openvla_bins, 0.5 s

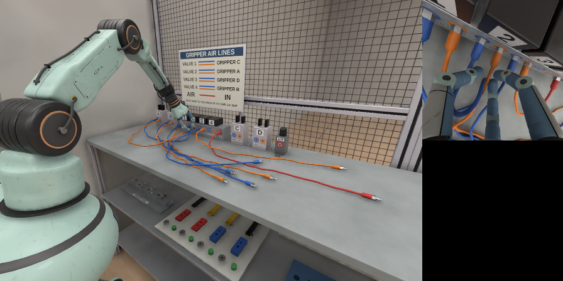R -121 -68 1098, 42 76 50, 71 7 -70, 14, tips 0 -26 147, 9 5 148, -8 5 147. Base. Camera 366, -2 -94 -34

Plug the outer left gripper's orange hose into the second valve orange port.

128 128 128 128 128 128 27 128 128 128 128 128 128 128 128 128 128 128 128
